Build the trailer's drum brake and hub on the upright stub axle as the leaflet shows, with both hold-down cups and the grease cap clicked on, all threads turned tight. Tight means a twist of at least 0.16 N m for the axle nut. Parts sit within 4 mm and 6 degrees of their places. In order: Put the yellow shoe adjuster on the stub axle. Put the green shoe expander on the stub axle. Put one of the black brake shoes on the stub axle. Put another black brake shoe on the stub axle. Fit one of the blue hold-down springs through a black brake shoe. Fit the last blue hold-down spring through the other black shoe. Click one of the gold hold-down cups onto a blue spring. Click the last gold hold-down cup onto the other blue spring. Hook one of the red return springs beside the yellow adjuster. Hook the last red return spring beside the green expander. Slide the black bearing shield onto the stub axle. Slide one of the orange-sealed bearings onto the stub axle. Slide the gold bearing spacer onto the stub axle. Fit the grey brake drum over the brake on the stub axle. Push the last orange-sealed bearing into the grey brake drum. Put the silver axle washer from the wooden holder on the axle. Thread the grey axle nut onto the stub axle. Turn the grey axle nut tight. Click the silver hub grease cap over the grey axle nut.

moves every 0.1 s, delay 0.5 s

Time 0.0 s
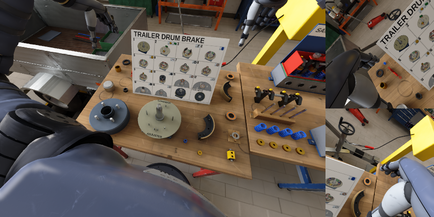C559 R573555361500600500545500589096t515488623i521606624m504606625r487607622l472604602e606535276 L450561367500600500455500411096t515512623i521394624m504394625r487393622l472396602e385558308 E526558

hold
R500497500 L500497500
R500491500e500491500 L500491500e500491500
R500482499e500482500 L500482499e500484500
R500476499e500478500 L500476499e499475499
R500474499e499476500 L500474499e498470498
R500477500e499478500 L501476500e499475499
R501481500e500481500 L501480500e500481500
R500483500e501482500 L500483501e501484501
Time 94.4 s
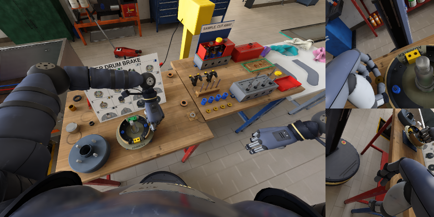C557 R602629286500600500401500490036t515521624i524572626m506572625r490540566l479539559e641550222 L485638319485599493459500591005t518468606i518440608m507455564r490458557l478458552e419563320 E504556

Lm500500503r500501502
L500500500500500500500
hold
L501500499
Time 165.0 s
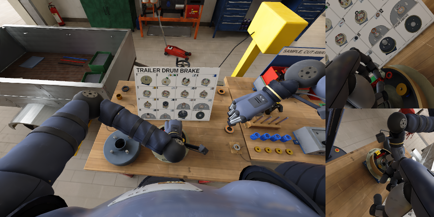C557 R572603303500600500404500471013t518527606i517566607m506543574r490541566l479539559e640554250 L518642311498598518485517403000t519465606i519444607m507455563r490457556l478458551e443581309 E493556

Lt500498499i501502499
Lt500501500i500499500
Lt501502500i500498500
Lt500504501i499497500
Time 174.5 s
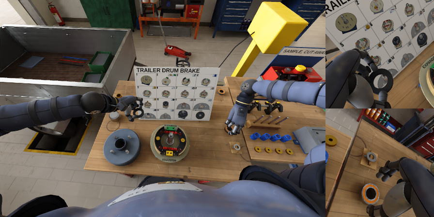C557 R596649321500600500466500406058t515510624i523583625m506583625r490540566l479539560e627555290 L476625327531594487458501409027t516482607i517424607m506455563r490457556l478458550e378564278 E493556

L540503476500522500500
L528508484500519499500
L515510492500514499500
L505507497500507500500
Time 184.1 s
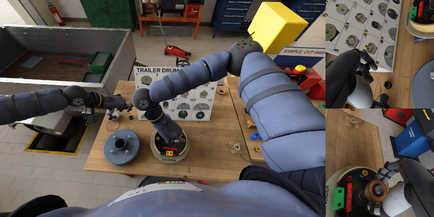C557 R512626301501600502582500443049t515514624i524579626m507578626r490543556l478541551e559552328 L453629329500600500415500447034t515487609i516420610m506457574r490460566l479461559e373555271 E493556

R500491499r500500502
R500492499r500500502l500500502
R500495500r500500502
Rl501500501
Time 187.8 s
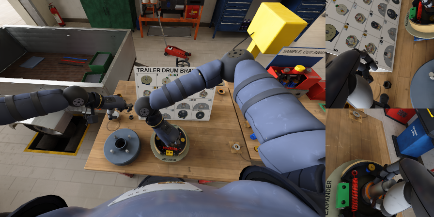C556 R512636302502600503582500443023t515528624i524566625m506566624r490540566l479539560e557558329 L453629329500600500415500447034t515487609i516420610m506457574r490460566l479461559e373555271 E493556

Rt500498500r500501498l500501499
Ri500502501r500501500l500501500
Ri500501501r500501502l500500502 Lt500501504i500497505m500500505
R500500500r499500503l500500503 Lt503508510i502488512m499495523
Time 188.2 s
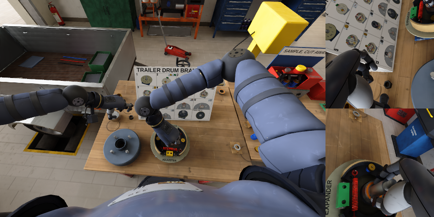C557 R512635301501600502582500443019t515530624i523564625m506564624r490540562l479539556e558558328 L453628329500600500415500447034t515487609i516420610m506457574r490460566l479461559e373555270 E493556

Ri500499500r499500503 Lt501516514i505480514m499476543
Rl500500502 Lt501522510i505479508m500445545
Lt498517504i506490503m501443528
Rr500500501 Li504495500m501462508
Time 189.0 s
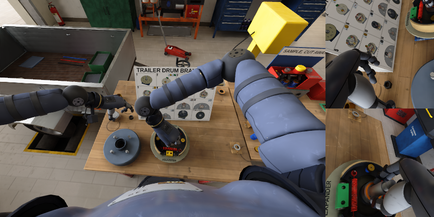C557 R512635301501600502582500443023t515527624i523565625m506565625r490541563l479540557e558558328 L453628329500600500415500447070t517502623i519399625m505436616r490460566l479461559e373555271 E493556

Rt500499501 Lt500494502i501502501m500503500
R500496500e498495500 L499498503500496500500t500484502i501511501m500511500
R500491500e501490501 L497496507500491500500t499484501i500511500m500512500
R500482500l501499501 L491499519500484500500i500510500m500511500
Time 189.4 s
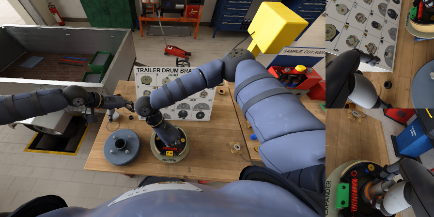C557 R512635301501600502582500443023t515527624i523565625m506565625r490541564l478540558e558558328 L453628329500600500415500447096t515512623i523396625m506394625r490460566l479461559e373555271 E493556

R500474500 L484505532500478500500t500492499i500509499m500512500
R500468500 L480510541500475500500t500487500i500511500m500512500
R500466500 L479513545501474500500t500492500i500511500m500512500
R502469500500505500500e509481499 L479514546501473501500t500494500i500505500m500506500e512509518
R505476500500511500500e514484499 L480514546500473501500t500497500i500505500m500505500e515509522
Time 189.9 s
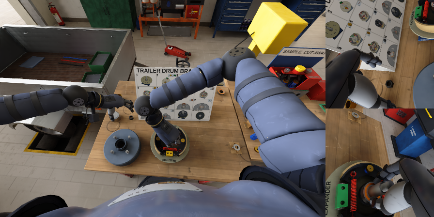C557 R512634301501600502582500443025t515526625i523566625m506567626r490540566l478540559e558556328 L453628330500600500419500442080t515499625i524406626m506403625r490460566l479461559e373555271 E493556

R514487501499519500500e527492497 L481514547500472500500i500502500m500502500e518512523
R525497502499526500500 L481514547501472500500t501484498i499509499m500509498r500500498l500500499
R534503503500529500500 L483516545501473501500t500498500i500502500m500502500r500500501l500500501
R540507502500530500500 L486519541501474501500t500501500r500500501
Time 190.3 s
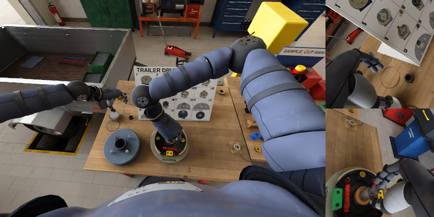C557 R512620301501600502582500443025t515526625i523566625m506567626r490540566l479539560e560548328 L444631347500600500445500417055t515487624i524418626m506416626r490460566l479461559e375558275 E493556

R542508502500530500500e562503478 L490518529501479501500l500500501
R542508502500530501500e561503471 L494517515501485501500t500504500
R541507502500530501500e560502465 L497511505501492500500i500499500
R540508501500530500500 L500504501500497500500
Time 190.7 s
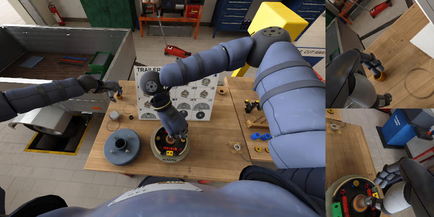C557 R518613301501600501564500423025t515526625i523566625m506567626r490540566l479539560e572544327 L436637367501600499483499401045t515482624i524423625m506422625r490460565l479461559e383562284 E493556

R540508501500530500500 L500500500
R540508502500529500500
R540508503500529500500
R541508503500530500500
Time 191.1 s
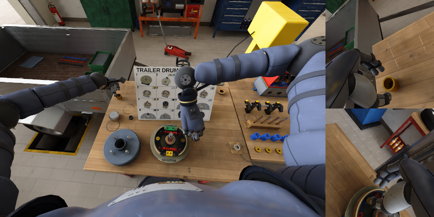C557 R535616302501600501523501403025t515526625i523566625m506567626r490540566l479539560e599546317 L431645380500600500515500401045t515483624i524423626m506423626r490460566l479461560e392569292 E493556

R541508502500530500500
R542508502500530500500
R542509502500530500500
R541509502500530500500
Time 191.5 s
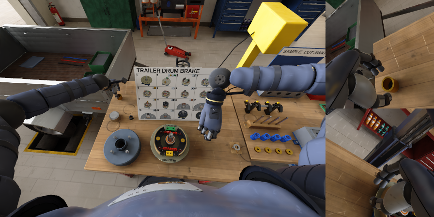C557 R553621303501600500477500403025t515526625i523566625m506567626r490540566l479539560e622549297 L431647380500600500518500402046t515484624i524423626m506423626r490460566l479461560e393570293 E493556

R535508502500528500500
R528507502501526500500e504504462
R518506501501521499500e502505472
R508503501500515499500e501504482
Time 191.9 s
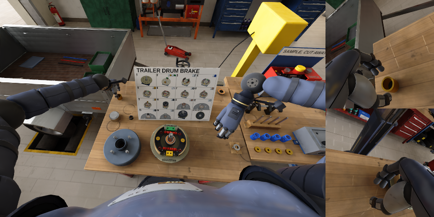C557 R571624304500600500436500423025t515526625i523566625m506567626r490540566l479539560e635551273 L431647380500600500518500402046t515484624i524423626m506423626r490460566l479461560e393570293 E493556

R503501501500508500500
hold
hold
L499506500
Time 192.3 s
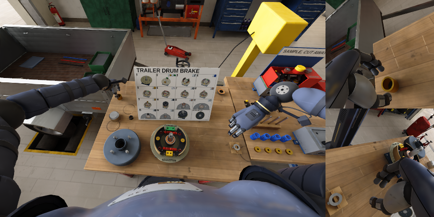C557 R587628305499600500410499457025t515526625i523566625m506567626r490540566l479539560e640552253 L431647380500600500518500402046t515484624i524423626m506423626r490460566l479461560e393570293 E493556

R499500499 L499511500
L499514500
L500513500t500496500i500504500m500505500
L500511500t500495500i500505500
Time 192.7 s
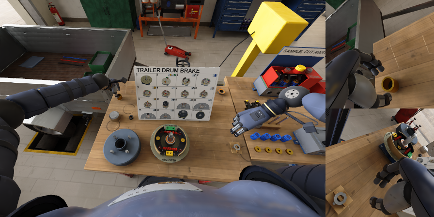C557 R589628305500600500404500471025t515526625i523566625m506567626r490540566l479539560e640553248 L431646380500600500518500402046t515484624i524423626m506423626r490460566l479461560e393570293 E493556

L500508500i500505500m500505500
L500504500t500496500i500505500m500506500
Lt500496500i500505500m500505500
Li500505500m500506500
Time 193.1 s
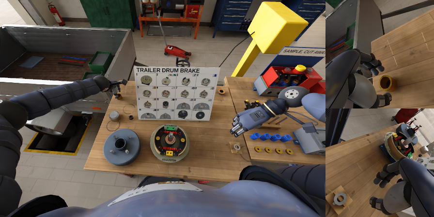C557 R589628305500600500404500471025t515526625i523566625m506567626r490540566l479539560e640553248 L430650381500600500518500402046t515484624i524423626m506423626r490460566l479461560e394572293 E493556

Lt500496500i500506500m500506500
Lt500501500i500506500m500506500
Lt500497499i500502499m500502499
Lt501489498i499503499m500503498r500500498l500500498
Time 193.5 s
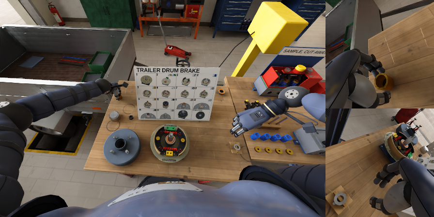C557 R589628305500600500404500471025t515526625i523566625m506567626r490540566l479539560e640553248 L430654381500600500518500402035t515479624i524428626m506429626r490460566l479461560e395574293 E493556

L499495500t502481496i499505498m500505497r500500497l501500497e498494500
L500489499500501500500t502481496i499507498m500507497e496491500
L502481496501507500500i499509498m500509497r500500497l501499497e490487496
L506476490500515500500t501483496i499510498r500500497
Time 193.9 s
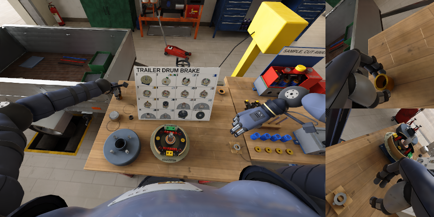C557 R589628305500600500404500471025t515526625i523566625m506567626r490540566l479539560e640553248 L431654381500600500518500402028t515478625i524434626m506434626r490460566l479461560e395574293 E493556

L514473479500522500500l501500498
L521474467500526500500r500500497l500500498
L526477460500527500500
L529480458499527499500i498509497r500499497l500500498
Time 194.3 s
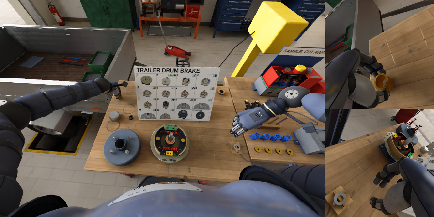C557 R589628305500600500404500471025t515526625i523566625m506567626r490540566l479539560e640553248 L431652380500600500517500401026t515475624i524433625m506434625r490460564l479461558e395572293 E493556

L531484457499526499500e488486488
L532486458499526500500r500499498l500499498e491486491
L533487459499527500500e494486495
L534488459499528499500
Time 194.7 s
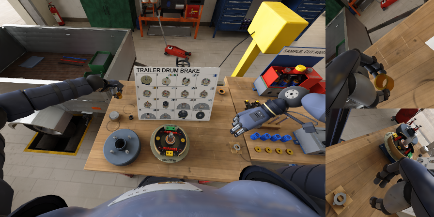C557 R589628305500600500404500471025t515526625i523566625m506567626r490540566l479539560e640553248 L436641371500600500487500401026t515475624i524434626m507435625r490460561l479460555e386565287 E493556

L535487460499528499500t502482495r500499499l500499499
L537486462500528500500
L539487464500529500500
L541487465499529500500r499499499
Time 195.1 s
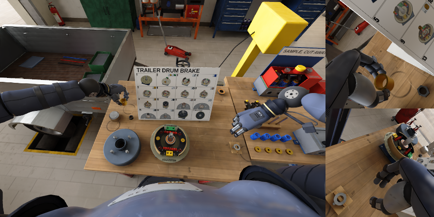C557 R589629305500600500404500471025t515526625i523566625m506567626r490540566l479539560e640553248 L449634353500600500449500414026t515475624i524434625m507435625r490459558l479460553e380559282 E493556

L542486467499529500500e519493522
L542486468499529500500e522495524
L543486469500528500500e524496525
L543486470500527499500e531498527
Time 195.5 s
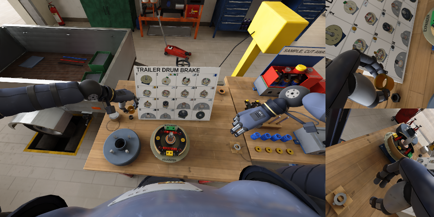C557 R589628305500600500404500471025t515526625i523566625m506567626r490540566l479539560e640553248 L465627336500600500418500442026t515475624i524434625m507435625r490458557l478459552e380554282 E493556

L543486471500527499500
L543487471500528500500
L539490473500529500500
L533494479500528500500
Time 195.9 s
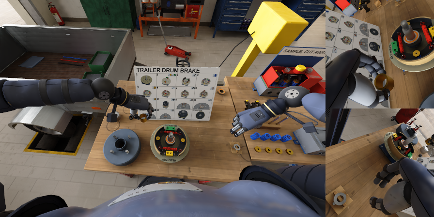C557 R589628305500600500404500471025t515526625i523566625m506567626r490540566l479539560e640553248 L482622321500600500401499483026t515475624i524434625m507435625r490458556l478458551e388552291 E493556

L521498487499521500500
L509501493499514499500
L502502498500507499500
hold
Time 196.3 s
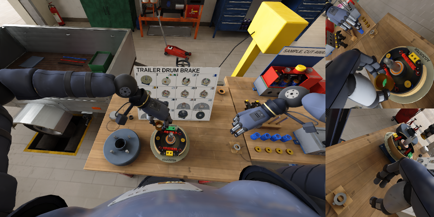C557 R589628305500600500404500471025t515526625i523566625m506567626r490540566l479539560e640553248 L501616307500600500403500525026t515475624i524434625m507435625r490458556l478458551e403552303 E493556

L499500500t503482495r500499500
L500500500500500500500
hold
hold
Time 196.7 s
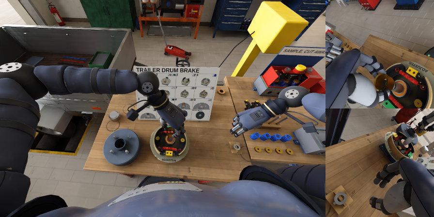C557 R589628305500600500404500471025t515526625i523566625m506567626r490540566l479539560e640553248 L511615301500600500417500555026t515475624i524434625m507435625r490458556l478458551e415556309 E493556

L501500500499500501500
L502501501499500502500
L502504501e505497502
L501507501
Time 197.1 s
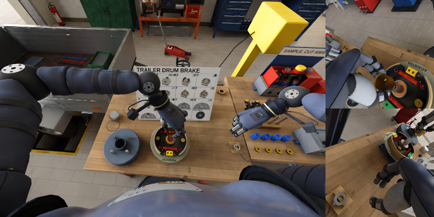C557 R589628305500600500404500471025t515526625i523566625m506567626r490540566l479539560e640553248 L511615301500600500418500557026t516475624i524434625m507435625r490457556l478458551e416556309 E493556

L500510500
L499514500
L499517500
L500519499
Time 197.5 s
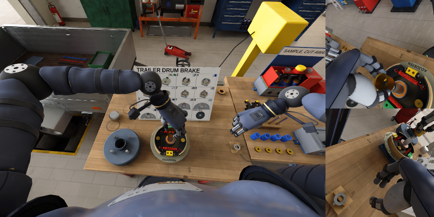C557 R589628305500600500404500471025t515526625i523566625m506567626r490540566l479539560e640553248 L512615301499600499418500557026t516475624i524434625m507435625r490457556l478458551e417556309 E493556

L500519500
L500519500
L500517500
L500515500e502505500
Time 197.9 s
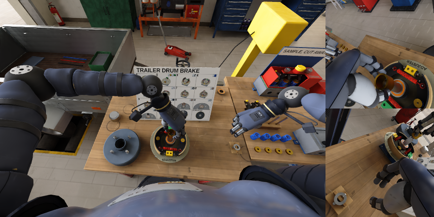C557 R589629305500600500404500471025t515526625i523566625m506567626r490540566l479539560e640553248 L512620301498600499418499557026t516475624i524434625m507435625r490457556l478458551e418558309 E493556

L499508500
L500502500
hold
hold
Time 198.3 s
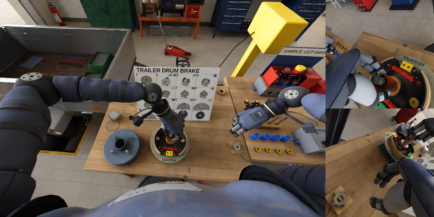C557 R589629305500600500404500471025t515526625i523566625m506567626r490540566l479539560e640553248 L512629301498600499418499557026t516475624i524434625m507435625r490457556l478458551e418564309 E493556

R500495500 Lt501487497i499507498m499506498
R500488500 Lt500496499i500502499m500502499
R500481500 Lt500501500i500499500m500499500
R500478499 L499498499t500502500i500498500m501498500
R501480499 L499494499t500503500i500497500m500497500
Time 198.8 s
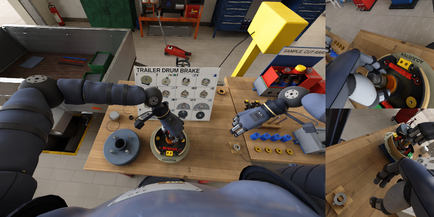C557 R589628305500600500404500471025t515526625i523566625m506567626r490540566l479539560e640553248 L512633301499600499418499557026t516475624i524434625m507435625r490457556l478458551e419565309 E493556

R500485500 L500489500t500504500i500496500m500496500
R500493500 L500480500t500506500i500493500m500491500r500502503l500501501
R500498500 L499472500t500503500i499494500m500493500r500501503l501502505
L497468501500498500500r500502507l500501504
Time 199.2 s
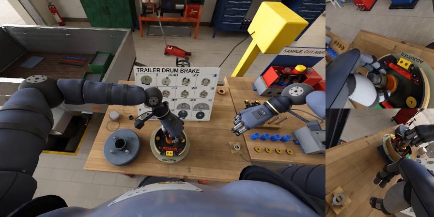C557 R589624305500600500404500471025t515526625i523566625m506567626r490540566l479539560e640553246 L512633301499600499418499557028t516476624i525433625m506434625r490457556l478458551e419565309 E493556

L492468501500496500500t499500500r500500504l500501503e487479497
L476474504500492500500r500500504l500500502e474479490
L460482507500489500500r500500502
L452487508500488500500r500500502l501500502
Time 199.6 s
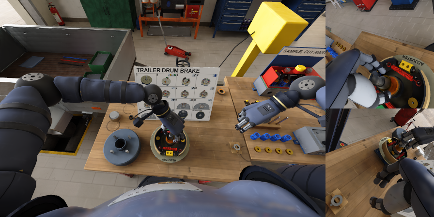C557 R590617305500600500404500471025t515526625i523566625m506567626r490540566l479539560e640554245 L512628301499600499418499557037t516480624i524428626m507429626r490457557l478459551e418562309 E493556

L450487509500488500500r500500502
L451488510500488500500r500500502l500500502e456493466
L452488511500488500500r500501501l500500502e461492463
L453489511500488500500r500501501e465494462
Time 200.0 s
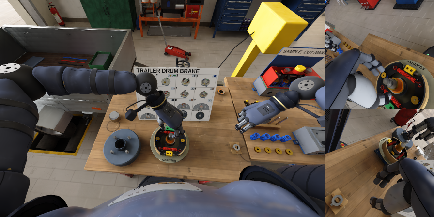C557 R589618305500600500404500471025t515526625i523566625m506567626r490540566l479539560e640554245 L507615302499600499414499551043t515482624i523424625m507424626r490459563l478460556e411554307 E493556

L453489511500488500500e467496460
L453490510500489500500e474497462
L457492509500490500500e478498465
L468494507500491500500e486498474
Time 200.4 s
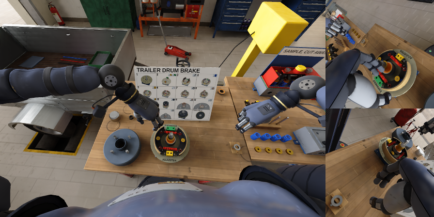C557 R590617305500600500404500471025t515526625i523566625m506567626r490540566l479539560e640554245 L486609307499600500406500534043t515482624i523424625m507424626r490459565l478460558e391551293 E493556

L480496505500492501500e491499483
L491499503500495501500e496501492
Re500503499 Le499499498
hold
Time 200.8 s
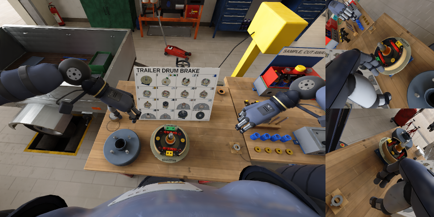C556 R590617305500600500404500471025t515526625i523566625m506567626r490540566l479539560e640554245 L465604311500600500401500517043t515482624i523424625m507424626r490460566l478460559e376548276 E493556

hold
hold
hold
B496500500
